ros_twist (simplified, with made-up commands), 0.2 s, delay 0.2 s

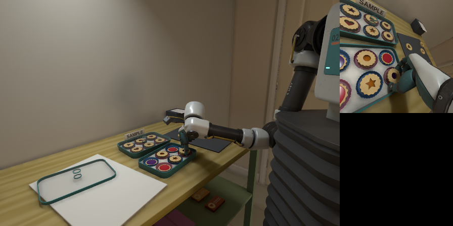R 421 -312 36, 0 0 -100, 18 -98 0, 29, tips 15 15 124, 15 76 125, 6 44 66, -10 42 59, -22 41 53. Base. Camera 453 455 411, 4 -97 -26, -100 -3 -3

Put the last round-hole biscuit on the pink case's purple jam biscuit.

twist: {linear: {x: -0.003, y: -0.007, z: 0.076}, angular: {x: 0.00, y: 0.00, z: 0.00}}
gripper: {position: 0.035}
thumb: {thumb_x: -0.005, thumb_y: -0.023, thumb_z: 0.001}
index: {index_x: 0.002, index_y: 0.027, index_z: 0.001}
middle: {middle_x: 0.000, middle_y: 0.000, middle_z: 0.000}
ring: {ring_x: 0.000, ring_y: 0.000, ring_z: 0.000}
little: {little_x: 0.000, little_y: 0.000, little_z: 0.000}
cmd_vel: {linear: {x: 0.000, y: 0.000}, angular: {z: 0.00}}
